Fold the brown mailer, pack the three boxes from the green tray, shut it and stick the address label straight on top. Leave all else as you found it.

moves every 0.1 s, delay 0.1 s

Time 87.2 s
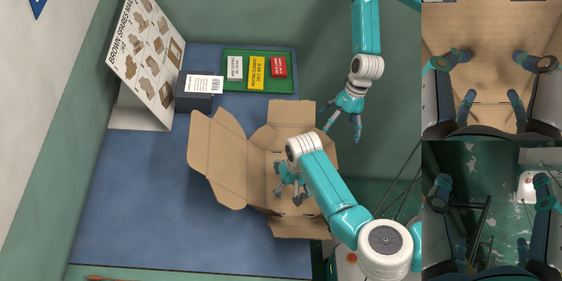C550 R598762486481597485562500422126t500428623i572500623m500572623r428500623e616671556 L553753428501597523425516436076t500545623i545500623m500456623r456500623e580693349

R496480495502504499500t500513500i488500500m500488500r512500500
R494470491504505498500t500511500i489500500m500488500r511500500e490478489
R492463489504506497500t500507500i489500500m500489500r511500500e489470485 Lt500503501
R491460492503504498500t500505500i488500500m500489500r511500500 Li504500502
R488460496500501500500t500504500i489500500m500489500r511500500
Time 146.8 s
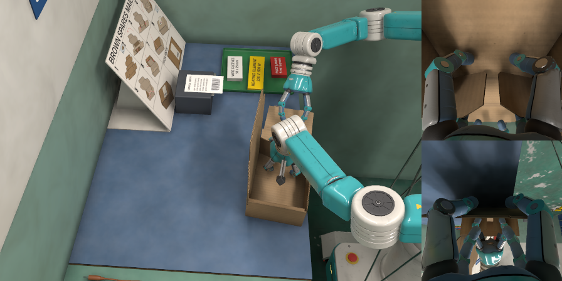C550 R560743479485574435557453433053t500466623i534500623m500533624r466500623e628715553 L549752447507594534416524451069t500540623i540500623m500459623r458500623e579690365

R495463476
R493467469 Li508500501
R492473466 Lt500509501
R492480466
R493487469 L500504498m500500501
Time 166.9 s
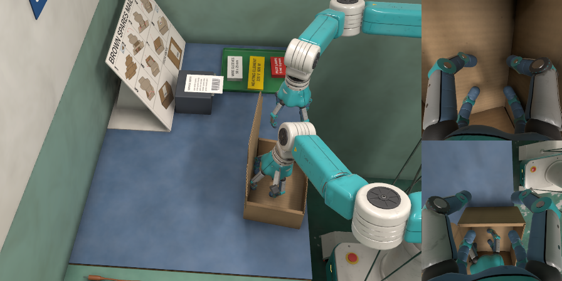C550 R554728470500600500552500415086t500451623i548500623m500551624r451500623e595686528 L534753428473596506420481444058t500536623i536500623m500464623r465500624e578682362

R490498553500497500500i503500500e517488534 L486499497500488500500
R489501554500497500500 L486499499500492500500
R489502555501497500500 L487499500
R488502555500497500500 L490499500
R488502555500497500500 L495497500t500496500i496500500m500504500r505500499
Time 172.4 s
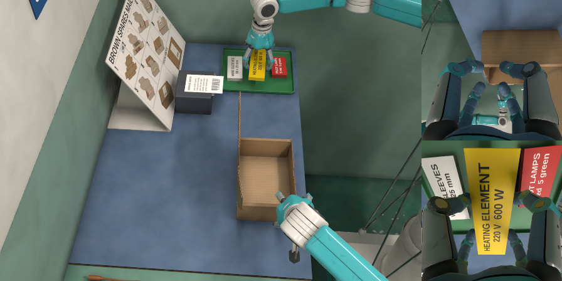C550 R539743540500600500562500422069t500459623i542500623m500541623r459500623e611686550 L546733396505577564425545451034t500524623i524500623m500477623r477500623e594686309

R505464472500499500500
R504470461
R502480450500499500500
R501489443500499500500
R500494439500498500500e481498477
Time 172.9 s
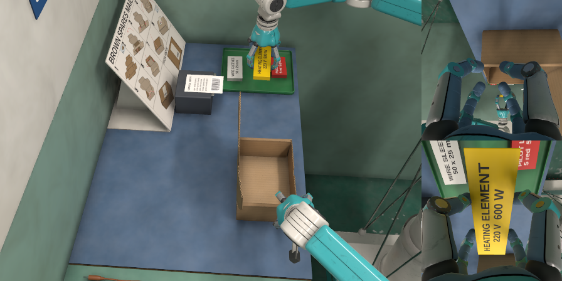C550 R540729519500600500563500423069t500459623i542500623m500541623r459500623e606682546 L546733396505577564425545451034t500524623i524500623m500477623r477500623e594686309

R500495439
R500494440499499500500
R501494440499499500500
R501494440500499500500
R500495439500499500500i485499497r515499497
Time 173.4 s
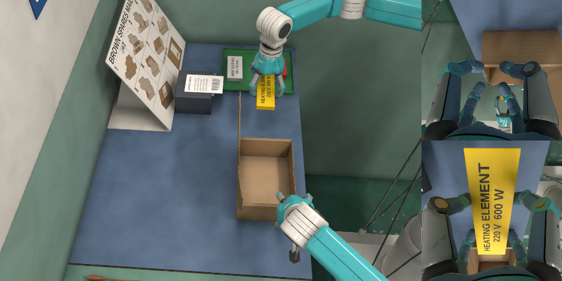C550 R540727489500600500565500424069t500459623i542500623m500541623r459500623e597681533 L546733396505577564425545451034t500524623i524500623m500477623r477500623e594686309

R499497440i485499497r515499497
R498500440i485499497r515499497
R498502440i485499497r515499497
R497504440i485498497r515498497
R497507441i485498497r515498497
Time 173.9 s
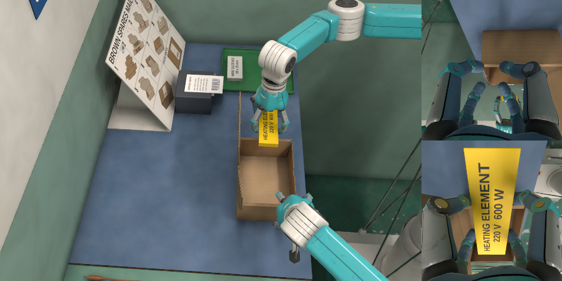C550 R538727453500600500566500425069t500459623i542500623m500541623r459500623e588681501 L546733396505577564425545451034t500524623i524500623m500477623r477500623e594686309

R498511444i485498497r515498497
R499511457i485498497r515498497
R499509471i485498497r515498497
R500505486i485498497r515498497
Ri485498497r515498497
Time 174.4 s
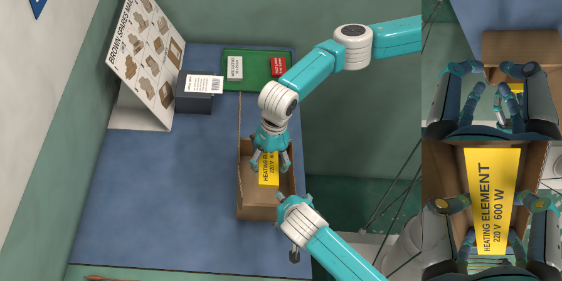C550 R537733429500600500566500425069t500459623i542500623m500541623r459500623e589682479 L546733396505577564425545451034t500524623i524500623m500477623r477500623e594686309

Ri485498497r515498497
Ri485498497r515498497
Ri485498497r515498497
R500498500i485498497r515498497
Ri485498497r515498497e501506497
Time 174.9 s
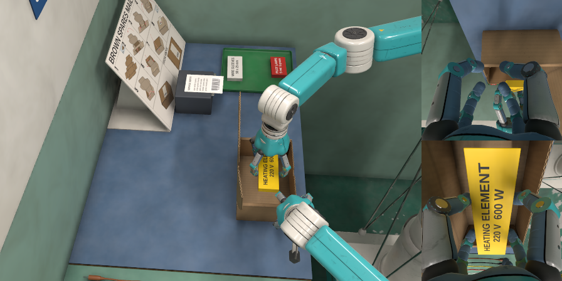C550 R537733429500600500566500425069t500459623i542500623m500541623r459500623e589682479 L546733396505577564425545451034t500524623i524500623m500477623r477500623e594686309

R501498500500499500500i485498497r515498497e502511497
Ri485498497r515498497e502512496
R501498500500500500500i485498497r515498497
Ri485498497r515498497
Ri485498497r515498497
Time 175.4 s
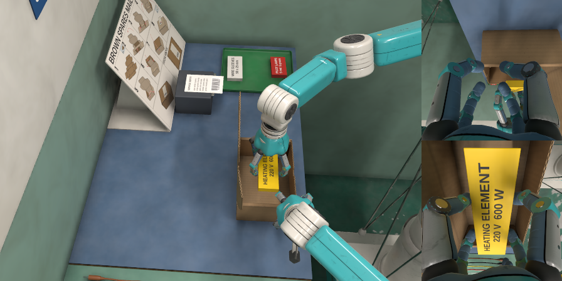C550 R537733429500600500566500425069t500459623i542500623m500541623r459500623e590686478 L546733396505577564425545451034t500524623i524500623m500477623r477500623e594686309

Ri485498497r515498497
Ri485497497r515497497
Ri485497497r515497497
Ri485497497r515497497
Ri485497497r515497497e499494503
Ri485497497r515497497e497488503
R501498500i485497497r515497497e498486504
Ri485497497r515497497e498484503
Ri485497497r515497497e498483501
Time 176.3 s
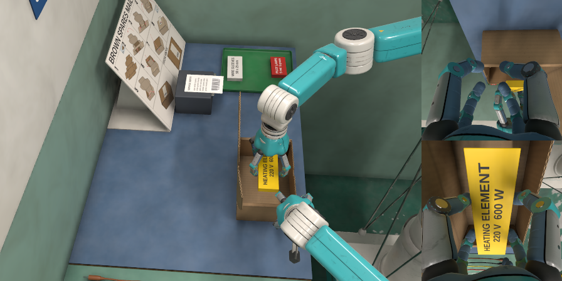C550 R537733429500600500566500425069t500459623i542500623m500541623r459500623e589680480 L546733396505577564425545451034t500524623i524500623m500477623r477500623e594686309

Ri485497497r515497497e499483500
Ri485497497r515497497e500485500
Ri485497497r515497497e500484498
Ri485497497r515497497e501483497
R501498500i484497497r515497497e501484495
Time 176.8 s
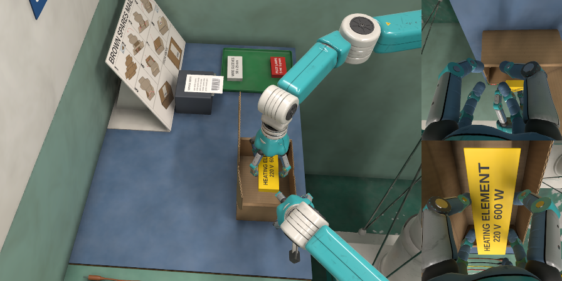C550 R537733429500600500566500425069t500459623i542500623m500541623r459500623e589670479 L546733396505577564425545451034t500524623i524500623m500477623r477500623e594686309

Ri485497497r515497497e501488495
Ri485497497r515497497
Ri485497497r515497497
Ri484497497r515497497
Ri484497497r515497497
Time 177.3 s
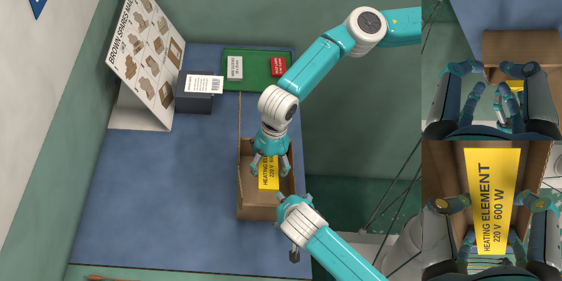C550 R537733429500600500566500425069t500459623i542500623m500541623r459500623e590667478 L547733396505577564425545451034t500524623i524500623m500477623r477500623e594686309

Ri485497497r515497497
R501503500i485497497r515497497
R501514500i484497497r515497497
R501524500i484497497r515497497
R501527500i484497497r515497497
R501527500i485497497r515497497e501515494
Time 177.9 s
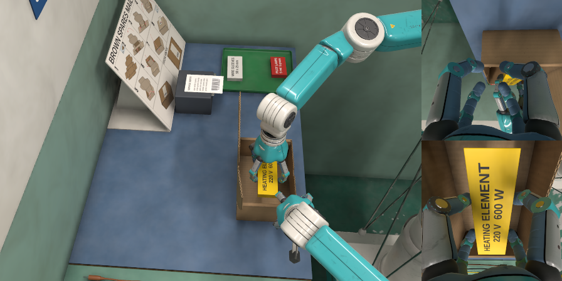C550 R537741429500600500566500425069t500459623i542500623m500541623r459500623e589671477 L546733396505577564425545451034t500524623i524500623m500477623r477500623e594686309

R501527500i485497497r515497497
R500523500i484497497r515497497
R500517500i484497497r515497497
R501510500i484497497r515497497
R502506500i484497497r515497497
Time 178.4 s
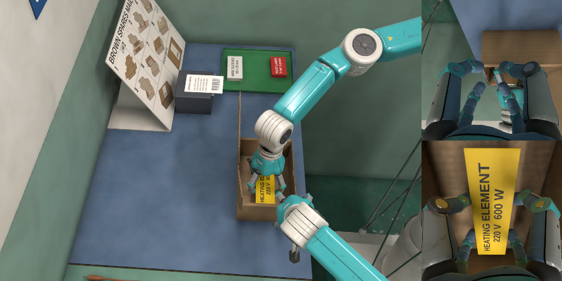C550 R537754429500600500566500425069t500459623i542500623m500541623r459500623e590681474 L546733396505577564425545451034t500524623i524500623m500477623r477500623e594686309

R501503500t500506499i491498499m500491499r509498499 L501498500
Rt500501500i498500500m500498500r502500500
Rt500499500i501500500m500501500r499500500
Rt500498500i502500500m500502500r498500500
Rt500497500i503500500m500503500r497500500
Rt500494500i506500500m500506500r494500500
Rt500494500i506500500m500506500r494500500
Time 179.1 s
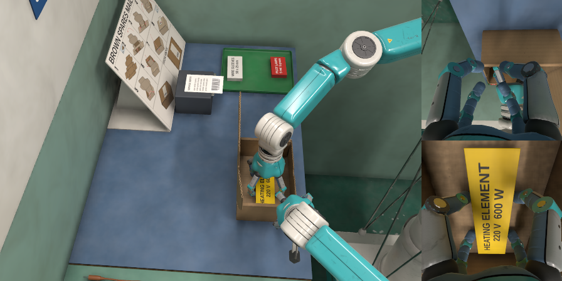C550 R537756429500600500566500425077t500455623i546500623m500545623r455500623e591681474 L546733396505577564425545451034t500524623i524500623m500477623r477500623e594686309

Rt500496500i503500500m500504500r496500500
Rt500499500m500501500r499500500
hold
R501492500
R501477500
R501460501t500498500i502500500m500502500r498500500
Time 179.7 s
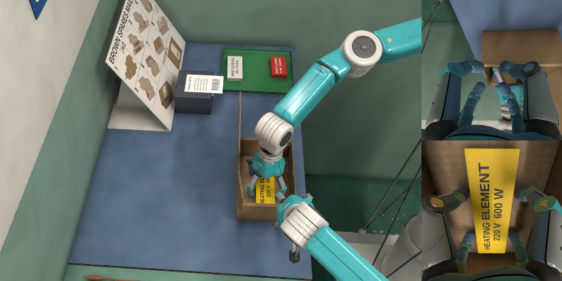C550 R537753429500600500566500425084t500451623i549500623m500549623r451500623e590678475 L546733396505577564425545451034t500524623i524500623m500477623r477500623e594686309

R501448504e497465512
R502447514e497461521
R504457534
R504472551
R504485560
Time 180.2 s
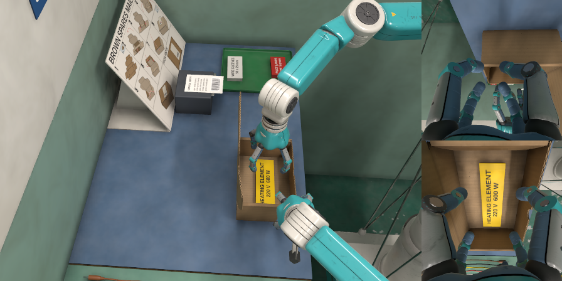C550 R538730440500600500566500425087t500449623i551500623m500550623r449500623e589660493 L547733396505577564425545451034t500524623i524500623m500477623r477500623e594686309

R505493561e506486554
R505496562e510488551
R506496562e513493550
R510498562e517495550
R513501561500499500500e520496548
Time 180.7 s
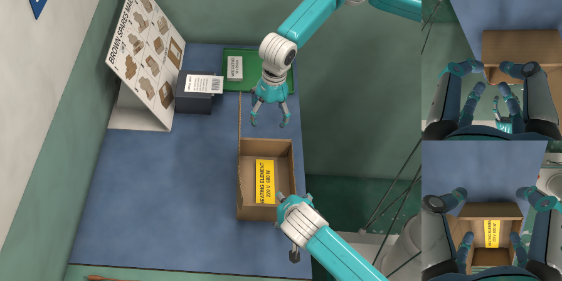C550 R540727474500600500566500425088t500449623i551500623m500551623r449500623e595655523 L546733396505577564425545451034t500524623i524500623m500477623r477500623e594686309

R515502560e523496545
R515502560
R515502560
R515502561501499500500
R515501561e529500532
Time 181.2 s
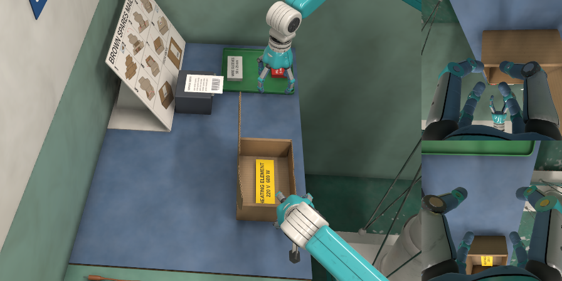C550 R548729507500600499567500425088t500449623i551500623m500551623r449500623e609655546 L546733396505577564425545451034t500524623i524500623m500477623r477500623e594686309

R515501560e528499527
R515502560e528502525
R515505559500499499500e527504522
R513509553e521507517
R510515540e515509512
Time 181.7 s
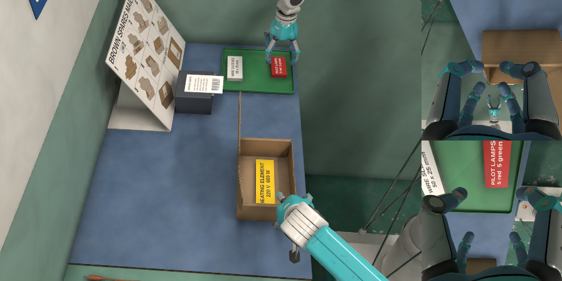C550 R556731540500600500568500427088t500449623i551500623m500551623r449500623e624656559 L547733396505577564425545451034t500524623i524500623m500477623r477500623e594686309

R505521521e504510505
R502521506e498506500
R501511500e497504499
hold
hold
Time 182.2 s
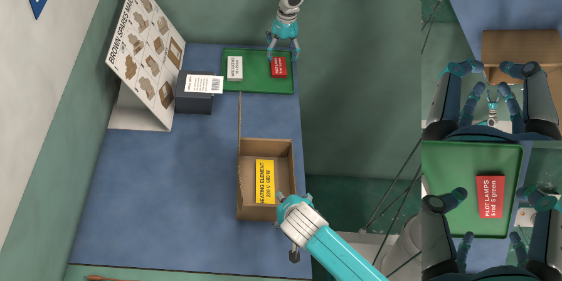C550 R558740548501600500568499427088t500449623i551500623m500551623r449500623e624659560 L546733396505577564425545451034t500524623i524500623m500477623r477500623e594686309

R500498499
R500504499
R499517500
R499526500
R499526500
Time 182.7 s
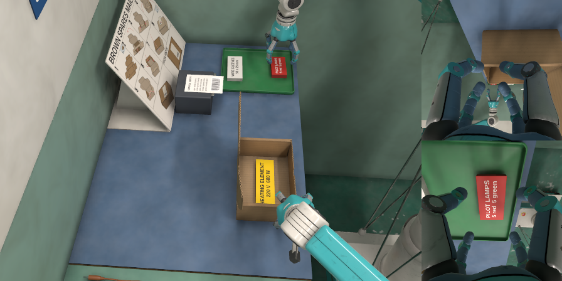C550 R558745548501600500568499427088t500449623i551500623m500551623r449500623e622663559 L547733396505577564425545451034t500524623i524500623m500477623r477500623e594686309

R500521500
R501515500
R501510500
R500506500
R500503500t500508500i493500500m500493500r507500500
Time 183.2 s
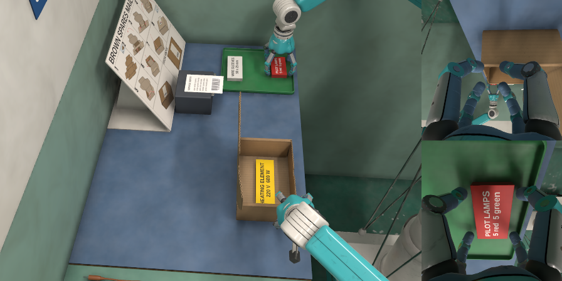C550 R557755548501600500568499427088t500449623i551500623m500551623r449500623e620667559 L546733396505577564425545451034t500524623i524500623m500477623r477500623e594686309

Rt500513500i488500500m500488500r512500500
Ri488500500m500488500r512500500
Rt500509500i488500500m500489500r511500500
Rt500502499i495500499m500495499r504500499
Rt500506498i488500498m500489498r511500498
Rt500510497i483500496m500483496r516500496
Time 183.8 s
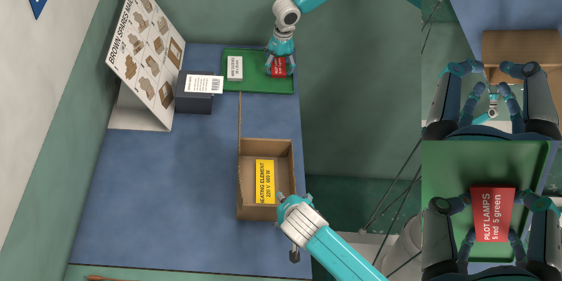C550 R557756548501600500568500427069t500459623i542500623m500542623r459500623e620667558 L546733396505577564425545451034t500524623i524500623m500477623r477500623e594686309

Rt500511498i484500497m500484497r516500497
R501497500
R501493500
R501484500
R501469500e507483502
R501464500e508481502
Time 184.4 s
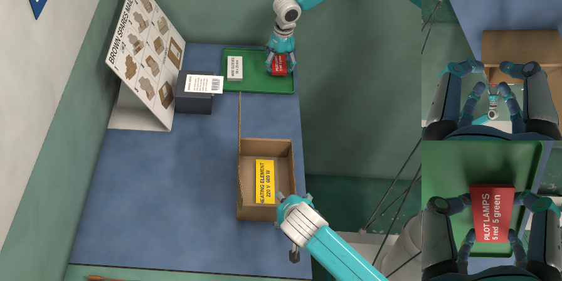C550 R557749548500600500568500427068t500460623i542500623m500541623r459500623e622664559 L546733396505577564425545451034t500524623i524500623m500477623r477500623e594686309

R501477500
hold
R500499500
hold
R502493497
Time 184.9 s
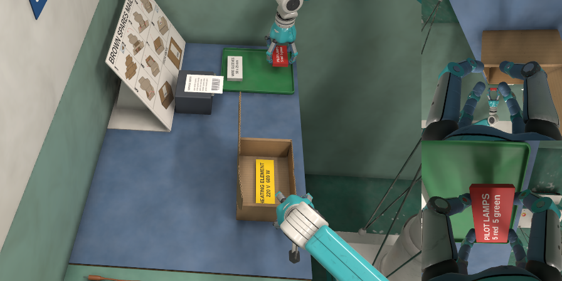C550 R557744548501600500568500427068t500460623i542500623m500541623r459500623e623661559 L546733396505577564425545451034t500524623i524500623m500477623r477500623e594686309

R503480491
R503469482
R501466471
R496472460e492486490
R490483450500501500500e479491482
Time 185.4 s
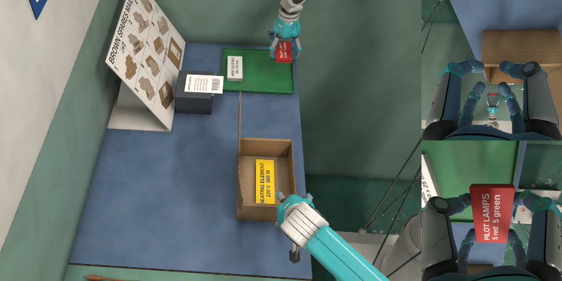C550 R557730535500600500568500427068t500460623i542500623m500541623r459500623e622655557 L547733396505577564425545451034t500524623i524500623m500477623r477500623e594686309

R487492445e473495477
R485495443e470497473
R485495443e471499471
R485494443e472499468
R486495443e472501465
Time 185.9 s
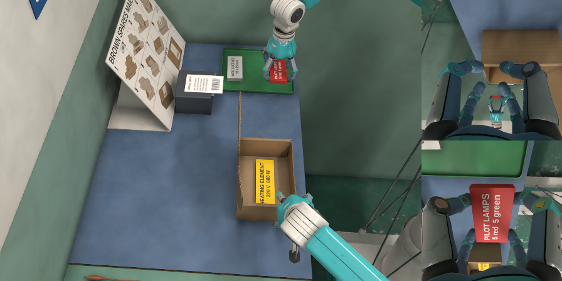C550 R549728504500600500567500426068t500460623i542500623m500541623r459500623e607653542 L546733396505577564425545451034t500524623i524500623m500477623r477500623e594686309

R486495443499501500500e474500462
R486495443
R485495443500501501500
R487496443
R492499443e483506454
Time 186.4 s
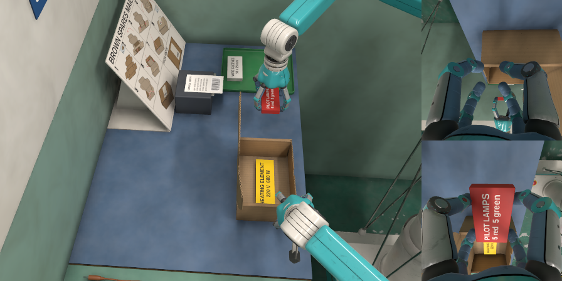C550 R540726473500600500566500425068t500460623i542500623m500541623r459500623e594655519 L546733396505577564425545451034t500524623i524500623m500477623r477500623e594686309

R496502442e486507452
R497503442e489509450
R497505442e493511448
R497508443e495517445
R498511449500500500500e500520448
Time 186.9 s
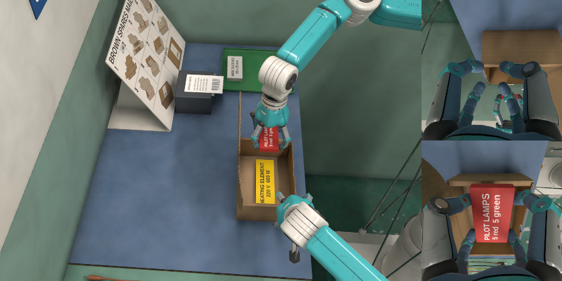C550 R538729441500600500566500425068t500460623i542500623m500541623r459500623e588661491 L546733396505577564425545451034t500524623i524500623m500477623r477500623e594686309

R499511462i485499497r515499497e502517457
R500508476i485499497r515499497
R501503490i485499497r515499497
Ri485499498r515499497
R500498500i485499498r515499497
